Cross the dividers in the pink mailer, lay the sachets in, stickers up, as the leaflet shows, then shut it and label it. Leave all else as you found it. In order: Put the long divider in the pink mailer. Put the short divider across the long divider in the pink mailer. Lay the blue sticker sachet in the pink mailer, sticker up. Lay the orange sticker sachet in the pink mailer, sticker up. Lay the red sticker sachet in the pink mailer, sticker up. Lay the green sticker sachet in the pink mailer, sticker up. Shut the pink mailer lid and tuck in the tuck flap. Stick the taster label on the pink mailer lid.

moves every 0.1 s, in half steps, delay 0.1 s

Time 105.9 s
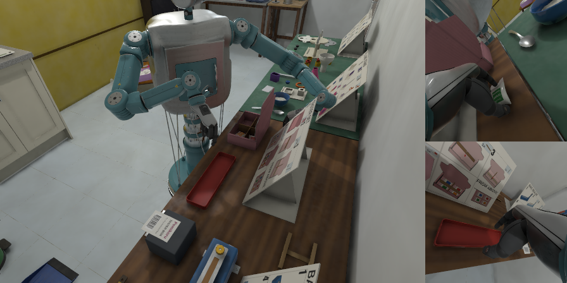C540 R490647432495599491552494415034t515513624i515580625m506544574e409617449 L593684493500600500595500470035t515488625i515419626m506456574e593621545

L500502500t500491500i501513500
Lt500491500i501499500
Lt500493499
Lt500498499i500508499m500500499
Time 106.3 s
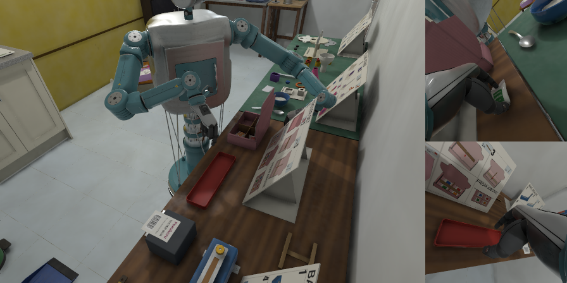C540 R490647432495599491552494415034t515513624i515580625m506544574e409617449 L593684493500600500595500470027t515482625i515424626m506456574e593621545

Lm500500498
Lm500500497
hold
Li501505499
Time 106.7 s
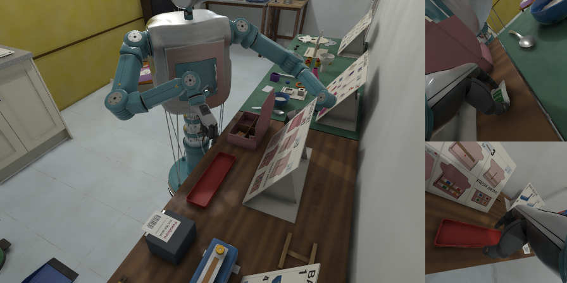C540 R490647432495599491552494415034t515513624i515580625m506544574e409617449 L593684493500600500595500470026t514484624i515428626m507456572e593621545

Lt501496500
hold
hold
Lm500500499
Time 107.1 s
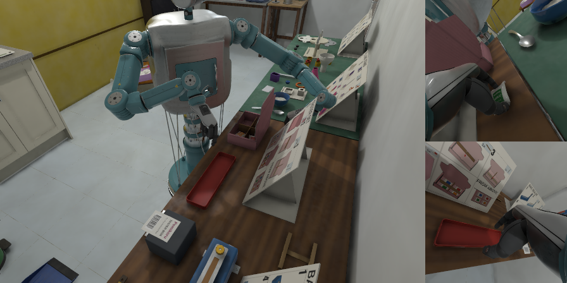C540 R490647432495599491552494415034t515513624i515580625m506544574e409617449 L593684493500600500595500470025t515483625i515430625m507456571e593621545

hold
hold
L500480500
L500456500498498500500
L500430498496496501500
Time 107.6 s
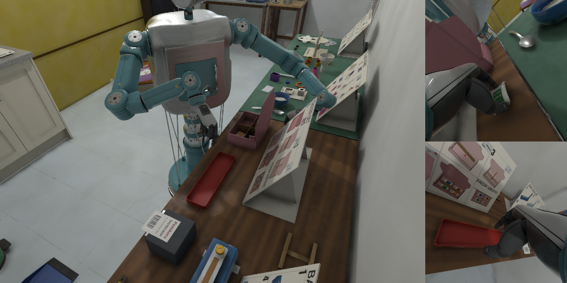C540 R490647432495599491552495415034t515513624i515580625m506544574e409617449 L593683493500600500595500470025t515483625i515430625m507456570e593620545

L498414500492492500500
L494398499488490499500e525452539
L488388497488490499500
L481384493490490499500
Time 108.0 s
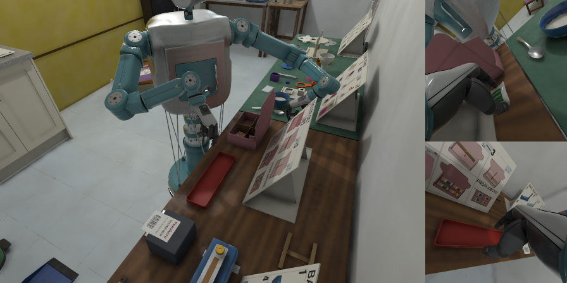C540 R490647432495599491552494415034t515513624i515580625m506544574e409617449 L592666492501600494597498475025t515483625i515430625m507456570e597613552

L476386490489492501500
L468390490493494502500
L459392492498496501500
L448396493502500500500
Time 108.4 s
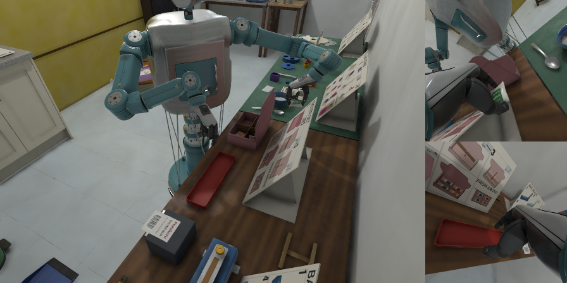C540 R490647432495599491552495415034t515513624i515580625m506544574e409617449 L587642490502599487598496481025t515483625i515430625m507456570e600605555

L438404493504504501500e504470468
L421420493506506501500e502470461
L409436494510508502500e498474452
L405458493512510503500e491486444
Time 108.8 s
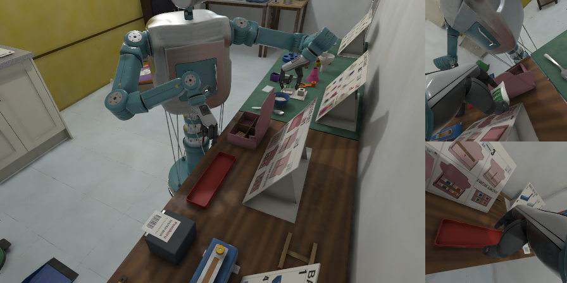C540 R490647432495599491552495415034t515513624i515580625m506544574e409617449 L574622489502599489598496480025t515483625i515430625m507456570e601600549

L412474490512510503500e486496441
L426478492512510503500e485494445
L444474494510508502500e490482458
L470480497e495482478
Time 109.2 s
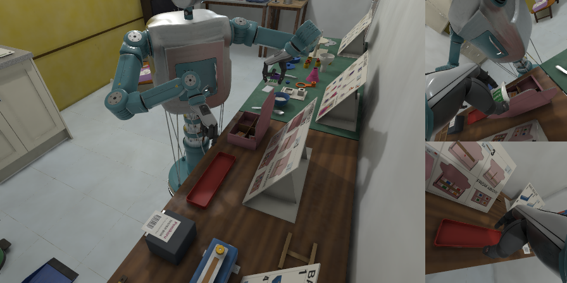C540 R490647432495599491552494415034t515513624i515580625m506544574e409617449 L556614487501600498596499472025t515483625i515430625m507456570e598597537

Le500492494
hold
hold
hold
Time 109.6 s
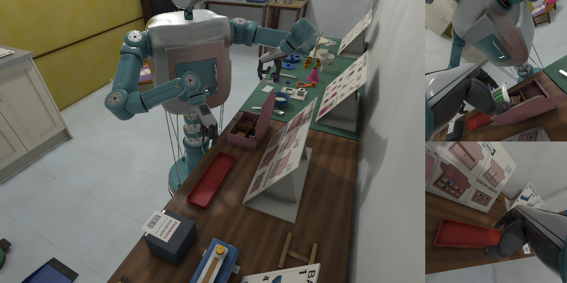C540 R490647432495599491552495415034t515513624i515580625m506544574e409618449 L552612487500600500596500471025t515483625i515430625m507456570e598595534

L498500500 B499499503
B498495513
B496490527
B495486540
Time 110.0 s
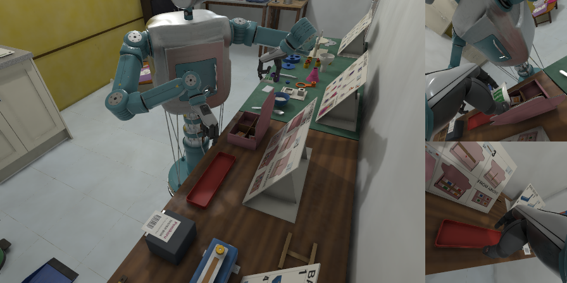C540 R491647433495599491553495415034t515513624i515580625m506544574e409617448 L552612488500600500596500472025t515483625i515430625m507456570e597595536

B493482552
B492478561
B491475568
B491474572
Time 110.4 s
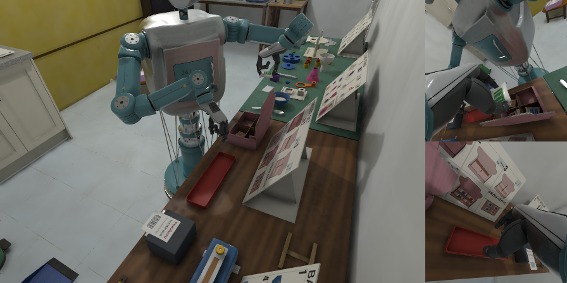C540 R501647438497599490565495424034t515513624i515580625m506544574e418617441 L553612502500600500599500487025t515483625i515430625m507456570e590595556

L500500500 B490474574
B491474573
B491475568
B492478561
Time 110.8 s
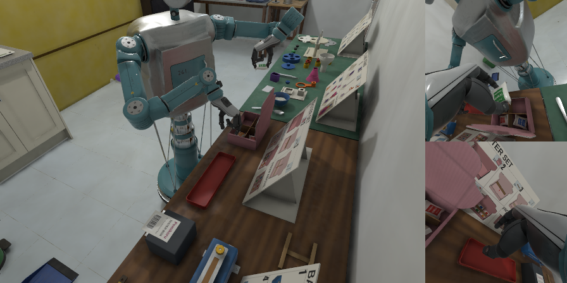C540 R513647448499599490580495440034t515513624i515580625m506544574e431617432 L549612522500600500600500509025t515483625i515430625m507456570e574595583

B493482552
B495486540
B496491527
L500500498502500500500 B498496513
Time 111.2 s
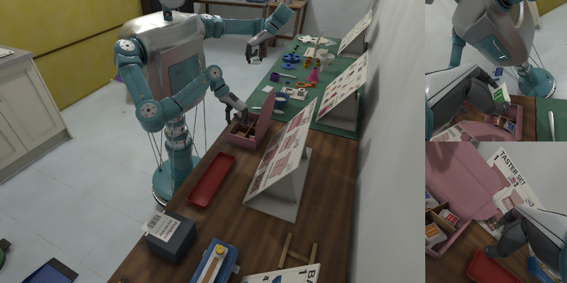C540 R520647456501599489589495454034t515513624i515580625m506544574e442617428 L544612535500600499597500525025t515483625i515430625m507456570e559595599

hold
hold
hold
hold
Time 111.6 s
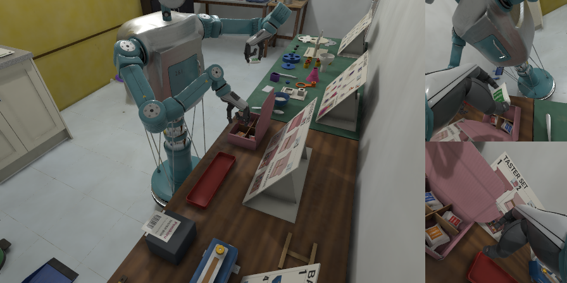C540 R521647458501599490590495456034t515513624i515580625m506544574e444617428 L544612537500600500596500527025t515483625i515430625m507456570e557595601

hold
hold
hold
L496522483498488500500
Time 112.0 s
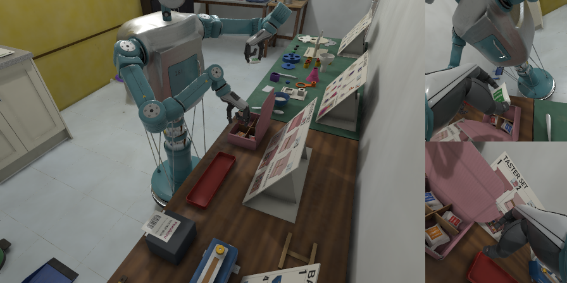C540 R521647458501599490590494456034t515513624i515580625m506544574e444617428 L544612537500600500596500527025t515483625i515430625m507456570e557595601

L493546463496474499500
L490562450494462499500
L489566446494454499500
L489570446494448500500
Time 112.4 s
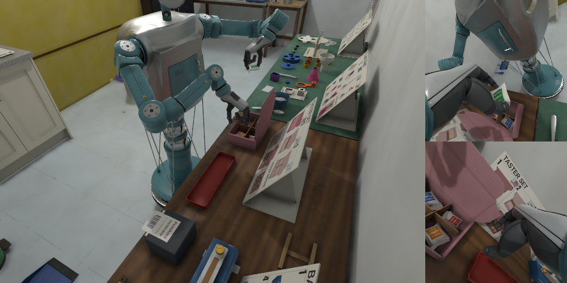C540 R521647458501599490590495456034t515513624i515580625m506544574e444617428 L542620531501600498591500542025t515483625i515430625m507456570e556599602

L490570448492446500500
L492570451492446498500
L491570452494446499500
L489570454494446499500
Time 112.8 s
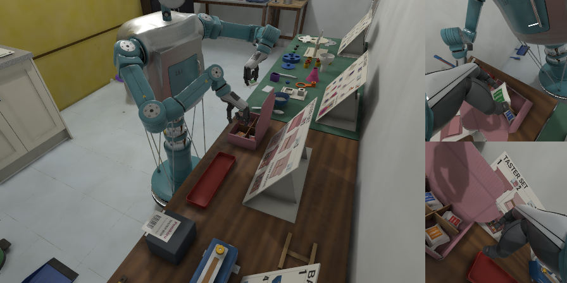C540 R521647458501599490590494456034t515513624i515580625m506544574e444617428 L540634519502600495569502573025t515483625i515430625m507456570e554605605

L489572454494446499500
L488576458494448499500
L489578462494452499500
L491576471496458499500e485540492
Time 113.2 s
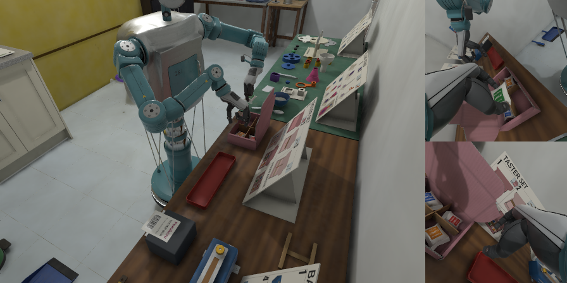C540 R521647458501599490590494456034t515513624i515580625m506544574e444617428 L538650510506600494537504593025t515483625i515430625m507456570e551612605

L492572482497464497500e485538494
L496562491497476497500
L499552498498486500500
L500530500
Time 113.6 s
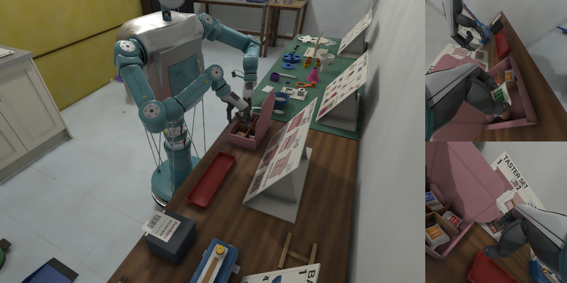C540 R521647458501599490590495456034t515513624i515580625m506544574e444618428 L537664505508599493512506599025t515483625i515430625m507456570e548620604

L500512500
hold
hold
hold
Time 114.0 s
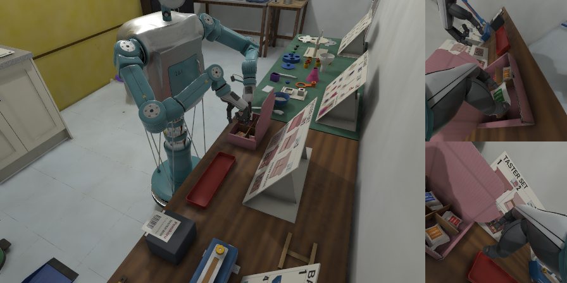C540 R521647458501599490590494456034t515513624i515580625m506544574e444618428 L537668505508599493510506599025t515483625i515430625m507456570e547622604

hold
L498510500
L498522500
L499532498
L500536498
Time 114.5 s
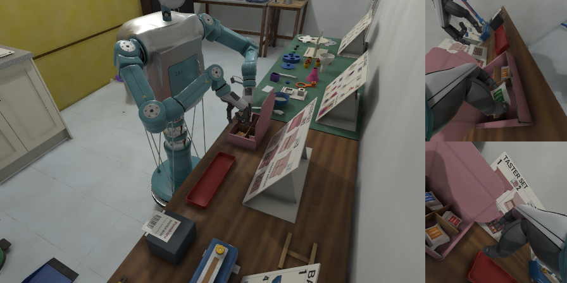C540 R521647458501599490590494456034t515513624i515580625m506544574e444618428 L537671505508599493510506599025t515483625i515430625m507456570e547623604

L502536499
L504534499
L503528497
L500524498
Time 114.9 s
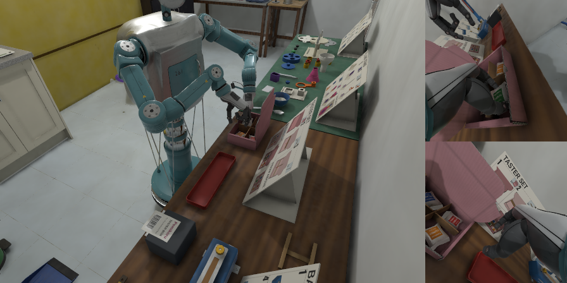C540 R521647458501599490590494456034t515513624i515580625m506544574e444618428 L537679505508599493510506599025t515483625i515430625m507456570e545625603

L500520498
L502516500
L502510500
hold
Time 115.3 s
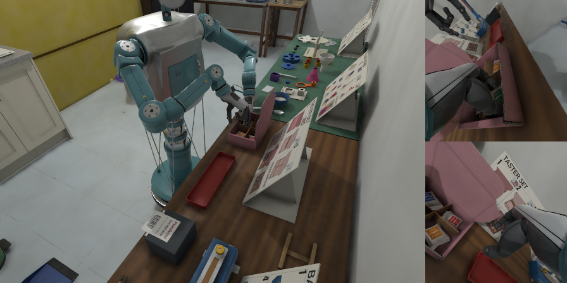C540 R521647458501599490590494456034t515513624i515580625m506544574e444618428 L538683505508599493510506599025t515483625i515430625m507456570e544627603

hold
hold
hold
Lt500499500i500499500m500500501
Lt500502500i500494500m500500502
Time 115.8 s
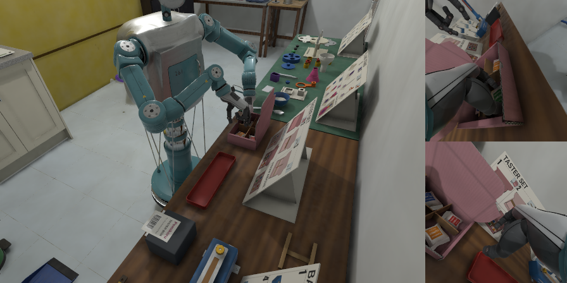C540 R521647458501599490590494456034t515513624i515580625m506544574e444618428 L538683505508599493510506599025t515483625i515430625m507456570e544627603

Lt500503500i500490500
Lt500503500i500492500m500500503
Li500494500
Li500498500
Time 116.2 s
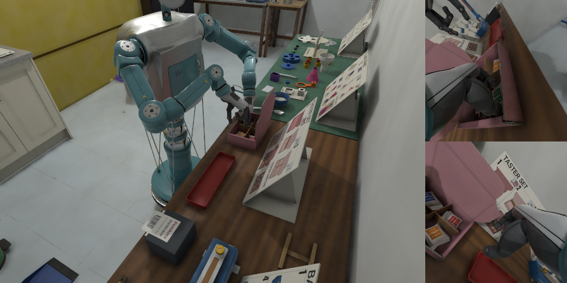C540 R521647458501599490590494456034t515513624i515580625m506544574e444618428 L538683505508599493510506599033t515486625i515420625m507457573e544627603

hold
L502500500i500501500
L501498502
hold
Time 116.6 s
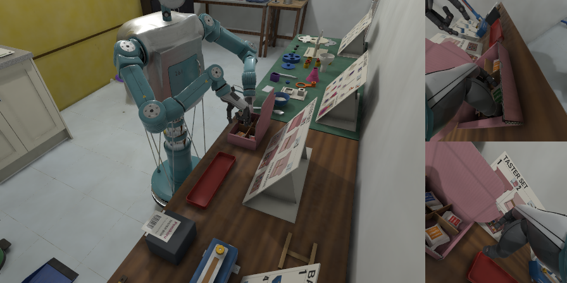C540 R521647458501599490590494456034t515513624i515580625m506544574e444618428 L538683505508599493510506599034t515487625i515419625m507456574e544627603

L500496500
L500494500
hold
hold
